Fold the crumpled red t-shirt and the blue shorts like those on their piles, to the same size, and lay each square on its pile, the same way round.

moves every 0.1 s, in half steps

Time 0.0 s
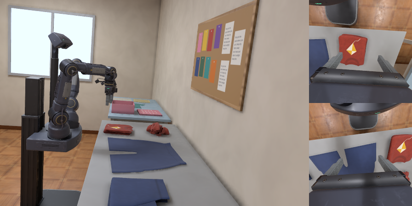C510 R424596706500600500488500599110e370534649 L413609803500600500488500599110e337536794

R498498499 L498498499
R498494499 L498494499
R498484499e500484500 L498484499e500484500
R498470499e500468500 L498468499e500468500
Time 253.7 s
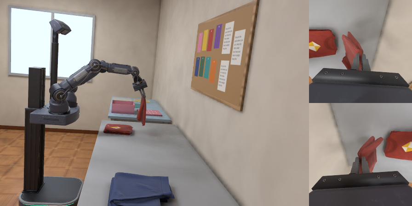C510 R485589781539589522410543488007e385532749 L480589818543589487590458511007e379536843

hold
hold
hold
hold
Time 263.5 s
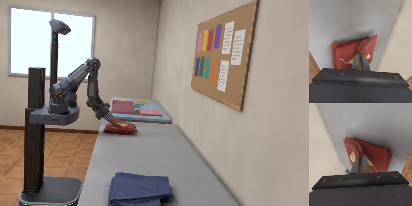C510 R421645772570567526433574492007e384529745 L416645810574567492567427508007e369532788

R476520497500500497500 L476520497500500497500
R477520496500500497500 L476518497501500496500
R477520499501500496500 L476520497501500496500
R479518497501500496500 L479520497
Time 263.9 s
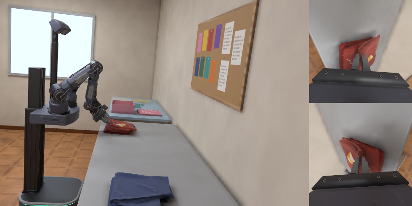C510 R416650771571565526435575492007e388535750 L411650809576565492565425507007e372540783

R480516496 L480518499500500497500
R481514497500500497500 L483514498
R484512500 L486512498500500497500
R490508499 L489508498
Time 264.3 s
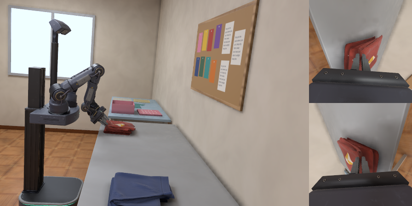C510 R413653771573564526436576492007e390540754 L408653809577564492564424508007e375546781

R496504499
hold
hold
R499498502
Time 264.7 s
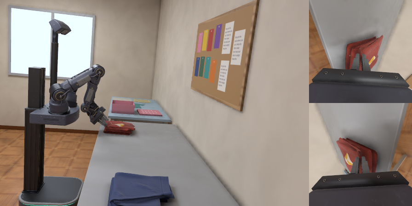C510 R412654770573564526436576492007e390541755 L407654809577564492564424508007e375547780

Re504502493
hold
L500500500
hold
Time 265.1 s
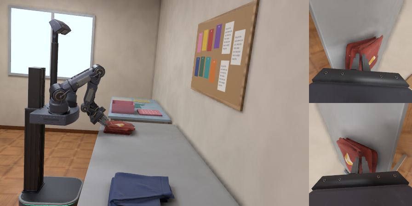C510 R412654771573564526436576492007e391541754 L408654809577564492564424508007e375547780

hold
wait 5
R493502499 L494502500e508502507
R489506498 L490506499e512504513
R487510499 L487508499e515506516
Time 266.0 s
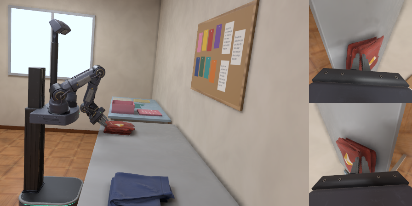C510 R411655770573564526436576492007e391542755 L406655809577564492564424508007e376547781

R489510498 L487508497e514506515
R489508498 L487508497499500502500e509508508
R487508497500500503500 L487510499e507510501
R486508498 L487508499e510512506
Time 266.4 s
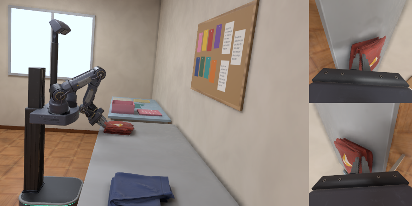C510 R409657770572564526435576492007e392545756 L404657809576564492565424508007e378549783

R489508498 L489508498e514506512
R493504499 L491504498
hold
hold
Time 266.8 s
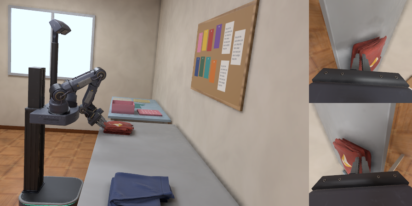C510 R408658770572564526435576492007e393547757 L403657808576564492564424508007e380551784

R497500500
R497500500 L499500502500500503500
hold
hold
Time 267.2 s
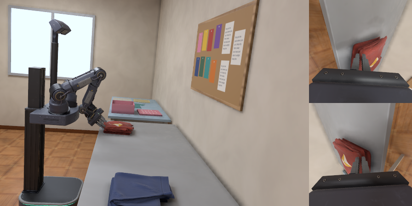C510 R408658770572564526435576492007e393547757 L403657808576565492565425508007e380550785

L498500499
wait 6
R497498500
R497498500500500500512 L497498500500500500511
R497496500
R497496500500500500521 L497496500500500500521
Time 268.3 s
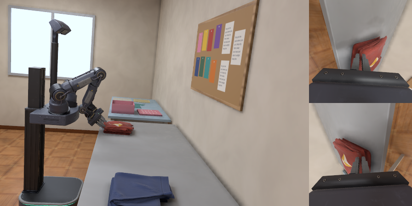C510 R408657770572564526435576492007e393546757 L403657808576565492565425508009e380550785

hold
R497496500 L497496500
hold
R496498499 L496498499
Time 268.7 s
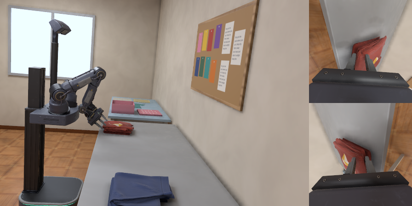C510 R408657770572564526435576492028e392546757 L403657808576565492565425508028e379549785

R489498498499500502500 L489498498e503500505
R479496497 L479496497e508496512
R470490498500500503500 L469490497500500503500
R464488495500500503503 L466486497499500504503e498486514
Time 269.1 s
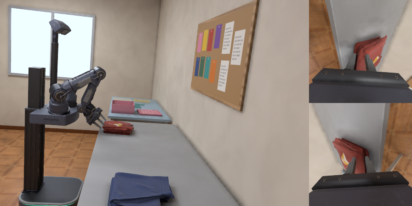C510 R404656770571566526434575492028e392545758 L399656808575566492566425508028e380548786

R471482496499500504500 L471484496499500504500e496476517
R480480499499500507504 L480480499499500507500e486462519
R489472498499500510500 L489472501499502510500
R494466495498500511505 L496464502498500511500
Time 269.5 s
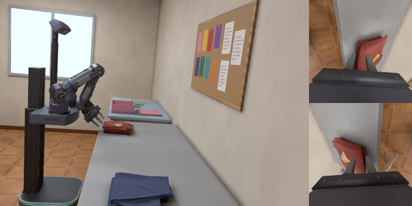C510 R399652769568569526430571492032e388539755 L395652808572569491570429508031e377540790

R500460494498500511500 L497460503498500511500
R501458493498500511500 L498458506498500511503
R501454493498500511500 L498454509498500511500
R501454493498500511504 L499456507499500513500
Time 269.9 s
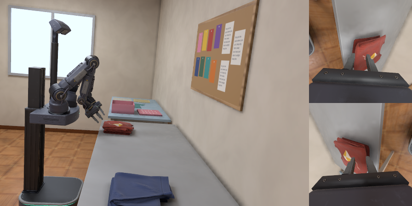C510 R400643768561575525425565491033e379523744 L395643809566575490576435509034e365523801

R502458494499500513500 L501458508499500513500
R504462493499500513500 L502460507498500511505
R507464492498500511500 L503464508498500511500
R509462492498500511505 L506464508499500513503
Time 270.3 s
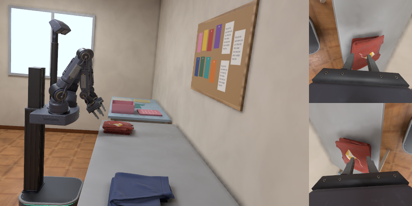C510 R401635766555580524419558490037e366512732 L395635810559580489581442510039e350511814

R512464492497500513500 L509464511499500513500
R514464493498500514500 L512464510499500513500
R515466495499500513500 L514466512499500513500
R518466492499500513505 L516466512497500513505
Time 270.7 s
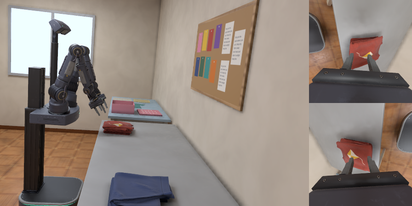C510 R404628765547585523414550490042e353506729 L398628812551585489586450510042e339505825

R521466491498500511500 L519466514497500513500
R521466494498500511500 L521466516499500513500
R522470493498500511500e459500557 L518468513501500511500
R522474490498502511503 L518472510499500510503
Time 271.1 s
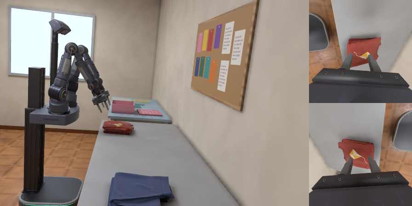C510 R409621763539589523410542489047e342505738 L403621815543590488590458510047e333505834

R518478492498502509500 L515478507498500509500
R511484494499500504500 L510484506
R505492494500500503500 L505490504500500503500
hold
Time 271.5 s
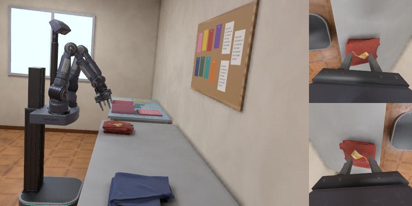C510 R412618762535591522408538489050e340505742 L405618817539591487592463510050e332505838

hold
hold
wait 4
R496498499
hold
